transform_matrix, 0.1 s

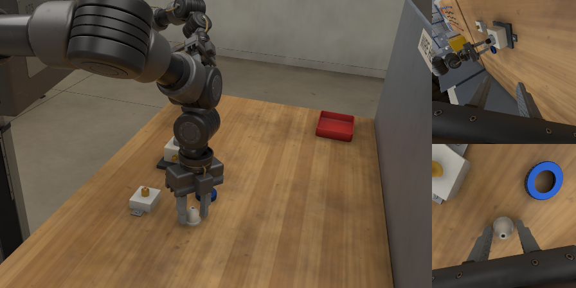R 518 -223 18, 0 0 -100, 78 62 0, 44. L 478 233 162, 22 -83 -50, 48 55 -69, 45. Base. Camera 603 -946 575, -6 88 -47, 99 10 6
right matrix: -0.624 0.781 -0.003 0.518 0.781 0.624 -0.002 -0.223 0.001 -0.003 -1.000 0.018; gripper: 0.044
left matrix: -0.850 0.476 0.225 0.478 0.085 0.545 -0.834 0.233 -0.519 -0.690 -0.504 0.162; gripper: 0.045
base: 0.000 0.000 0.000

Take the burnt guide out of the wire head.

right matrix: -0.623 0.782 -0.003 0.518 0.782 0.623 0.001 -0.223 0.003 -0.002 -1.000 0.019
left matrix: -0.807 0.585 0.081 0.476 0.218 0.422 -0.880 0.156 -0.549 -0.692 -0.468 0.173
